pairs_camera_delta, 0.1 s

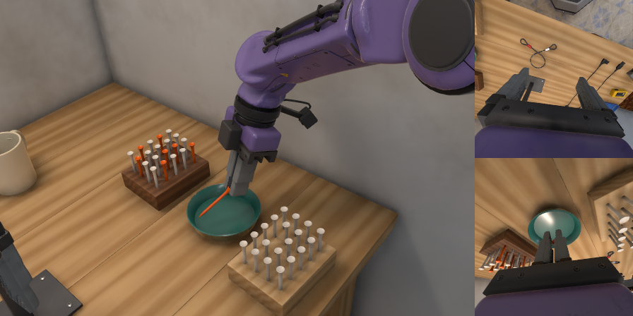R -2 44 735, -22 84 50, 44 54 -72, 10. L -205 138 330, 6 78 62, -56 54 -63, 94. Camera 557, -6 -78 -62

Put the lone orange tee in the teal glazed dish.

R: position x=+0 y=+16 z=+13 rotation rx=+0.0 ry=+0.0 rz=+0.1 grip=-2 | L: position x=+0 y=+0 z=+0
